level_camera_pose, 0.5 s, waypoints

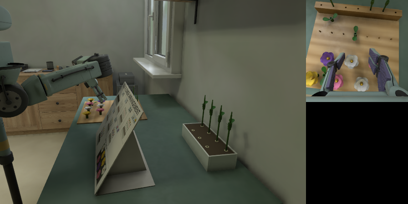R -316 365 1211, 45 88 15, 31 0 -95, 66. Base. Camera 465, 1 31 95, 100 -2 0
R421591553545588515531500405066 B500500500

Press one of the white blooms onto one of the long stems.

R415594557545588515531500405066
